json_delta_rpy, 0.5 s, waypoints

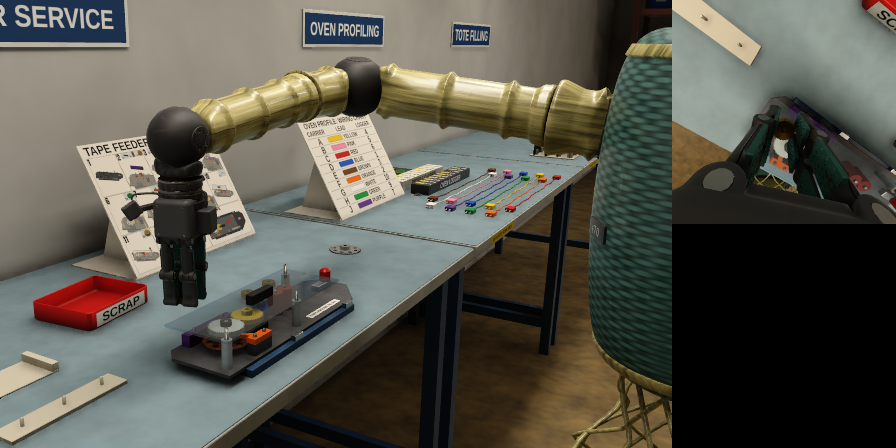R 802 -4 118, 0 -1 -100, -15 -99 1, 22. Base. Camera 550 985 488, 3 -97 -25, -100 -3 2

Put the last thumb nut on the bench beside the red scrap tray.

{"arm": {"position": {"x": 82.6, "y": -61.9, "z": -7.3}, "rotation": {"roll": 0.2, "pitch": -0.7, "yaw": -62.5}, "grip": 0.14}}
